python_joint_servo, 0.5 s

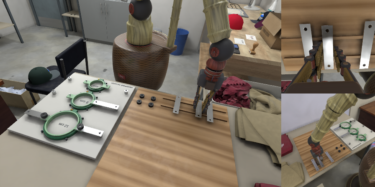R joints -70 21 34 93 -1 32 50, 216 517 41, 1 0 -100, 35 -94 0, 25. Torso joints 214. Base. Camera 832 615 559, -62 -45 -64, -61 79 4
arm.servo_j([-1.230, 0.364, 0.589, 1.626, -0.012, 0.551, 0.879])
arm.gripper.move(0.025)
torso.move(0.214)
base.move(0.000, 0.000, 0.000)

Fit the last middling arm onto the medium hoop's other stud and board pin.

arm.servo_j([-1.074, 0.191, 0.597, 1.781, -0.002, 0.561, 0.496])
arm.gripper.move(0.000)
